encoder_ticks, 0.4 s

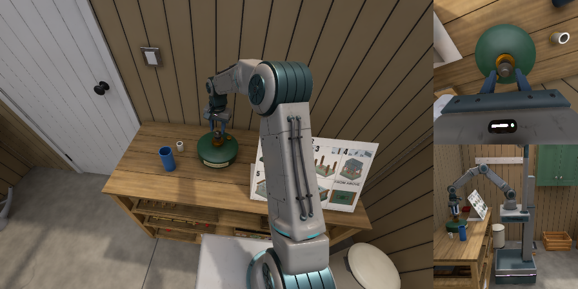R joints -13 41 13 85 -10 56 44, 603 214 970, 0 0 -100, 27 96 0, 42. Torso joints 544. Base. Head 6 49. Camera 2 158 1553, 66 6 -75, 10 -100 0
1899,2510,2195,3011,1932,2682,2549,42,544,0,0,2048,2112,2601

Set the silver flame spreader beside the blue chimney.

1897,2520,2192,3017,1930,2665,2552,42,544,0,0,2048,2112,2601
